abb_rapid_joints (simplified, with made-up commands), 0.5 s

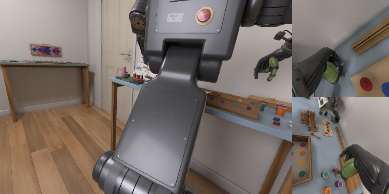R joints 114 98 -117 132 86 -53 -1, 347 -313 964, 0 0 -100, 81 58 0, 33, tips 16 14 124, 15 80 125, 6 44 74, -10 40 66, -21 40 59. L joints 55 18 -61 63 37 -54 27, 637 89 796, 0 0 -100, -96 28 0, 0, tips 18 -35 106, 19 -56 108, 7 -44 67, -10 -42 59, -22 -40 53. Torso joints 423. Base. Camera -509 -123 1005, 85 44 -28, 48 -87 9
T_ROB_R: MoveAbsJ [114.3,98.3,-117.1,132.5,85.8,-53.0,-0.7], v10, fine, tool0;
T_ROB_R: g_MoveTo 33.0;
T_ROB_R: Set_thumb [15.5,13.7,124.1];
T_ROB_R: Set_index [15.5,79.8,125.5];
T_ROB_R: Set_middle [6.0,43.6,74.2];
T_ROB_R: Set_ring [-9.9,39.9,65.8];
T_ROB_R: Set_little [-21.1,39.5,59.3];
T_ROB_L: MoveAbsJ [54.7,17.7,-60.8,63.3,37.3,-54.1,26.7], v10, fine, tool0;
T_ROB_L: g_MoveTo 0.2;
T_ROB_L: Set_thumb [17.9,-34.6,106.1];
T_ROB_L: Set_index [19.2,-56.0,107.8];
T_ROB_L: Set_middle [6.6,-43.6,66.5];
T_ROB_L: Set_ring [-10.3,-41.7,59.2];
T_ROB_L: Set_little [-21.6,-40.4,53.4];
Set_torso [423.3];
Set_base [0.0,0.0,0.0];

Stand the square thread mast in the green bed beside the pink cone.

T_ROB_R: g_MoveTo 33.1;
T_ROB_R: Set_thumb [15.6,13.8,124.1];
T_ROB_R: Set_index [15.5,80.2,125.5];
T_ROB_R: Set_middle [6.5,43.2,74.1];
T_ROB_R: Set_ring [-10.0,40.7,65.2];
T_ROB_R: Set_little [-20.8,39.6,59.4];
T_ROB_L: MoveAbsJ [58.8,19.4,-61.3,69.6,34.5,-63.2,28.0], v150, fine, tool0;
T_ROB_L: g_MoveTo 0.1;
T_ROB_L: Set_thumb [18.3,-37.5,105.0];
T_ROB_L: Set_index [19.6,-53.2,106.6];
T_ROB_L: Set_middle [6.6,-43.6,66.4];
T_ROB_L: Set_ring [-10.5,-41.9,59.0];
T_ROB_L: Set_little [-21.2,-40.3,53.3];
Set_base [0.0,0.1,0.0];
